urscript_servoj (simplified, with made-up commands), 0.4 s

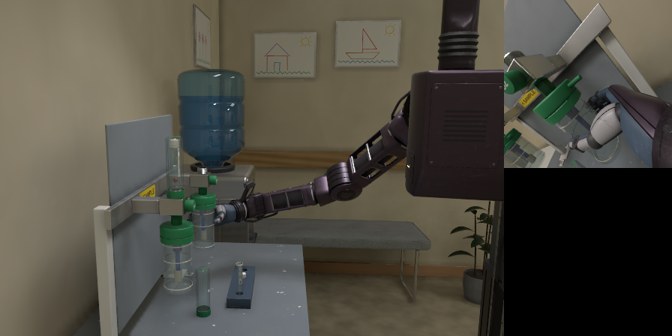R joints 38 31 -36 48 141 -50 -19, 606 -143 199, 1 99 -10, 100 -1 0, 55, tips 14 3 105, 18 71 105, 4 72 106, -10 71 102, -23 66 92. Torso joints 741. Base. Camera 201 869 519, 26 -95 -16, -97 -26 0
servoj([0.6657, 0.5388, -0.6224, 0.8456, 2.4665, -0.8795, -0.3243])
rq_move(80)
set_thumb([0.014, 0.003, 0.105])
set_index([0.018, 0.071, 0.105])
set_middle([0.004, 0.072, 0.106])
set_ring([-0.010, 0.071, 0.102])
set_little([-0.023, 0.066, 0.092])
set_torso([0.741])
set_base([0.000, 0.000, 0.0000])

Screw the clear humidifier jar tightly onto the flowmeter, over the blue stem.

servoj([0.2596, 0.5877, -0.4656, 1.5011, 2.3777, -0.0254, -0.2171])
rq_move(43)
set_thumb([0.013, 0.000, 0.105])
set_index([0.018, 0.080, 0.105])
set_middle([0.004, 0.079, 0.105])
set_ring([-0.011, 0.079, 0.103])
set_little([-0.023, 0.080, 0.090])
set_base([0.000, 0.000, 0.0004])
